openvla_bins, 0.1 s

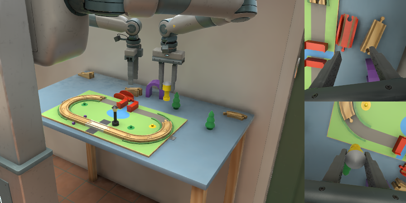R 65 -62 1363, -2 90 44, -93 -18 32, 41. L -95 -109 1547, -3 90 43, 24 -41 88, 67. Base. Camera 678, 2 -90 -43

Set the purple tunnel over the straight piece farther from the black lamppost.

120 141 118 128 128 128 62 142 126 130 127 129 129 134 128 128 128
